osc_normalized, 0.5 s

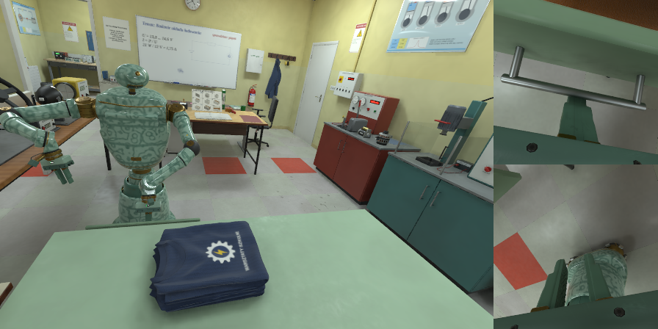R 454 -246 852, 7 25 -97, -26 -93 -26, 23. L 607 119 676, 43 0 -90, 1 -100 0, 0. Base. Camera 1535 274 1459, -87 28 -41, 25 96 13

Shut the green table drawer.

[0.000, 0.000, 0.000, 0.000, 0.000, 0.000, 0.58, 0.238, 0.001, -0.007, -0.006, -0.074, -0.001, 1.00, 0.000, 0.000, 0.000]
